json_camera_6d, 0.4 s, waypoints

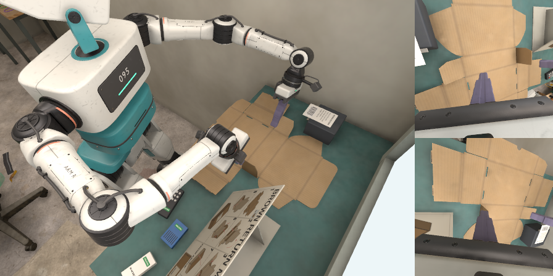R 112 79 831, 31 29 90, 56 -83 8, 0. L 261 -57 928, -17 78 60, -62 39 -69, 0. Base. Camera 826, -7 -58 -81
{"right": {"position": [0.112, 0.079, 0.831], "rotation": [-0.771, -0.479, 0.420, 0.557, -0.827, 0.079], "gripper": 0.000}, "left": {"position": [0.261, -0.057, 0.928], "rotation": [0.768, 0.486, -0.416, -0.616, 0.385, -0.687], "gripper": 0.000}, "base": [0.000, 0.000, 0.000]}

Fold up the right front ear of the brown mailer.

{"right": {"position": [0.021, 0.080, 0.852], "rotation": [-0.772, -0.482, 0.415, 0.565, -0.819, 0.100], "gripper": 0.000}, "left": {"position": [0.194, -0.056, 0.933], "rotation": [0.771, 0.483, -0.415, -0.633, 0.506, -0.586], "gripper": 0.056}, "base": [0.000, 0.000, 0.000]}
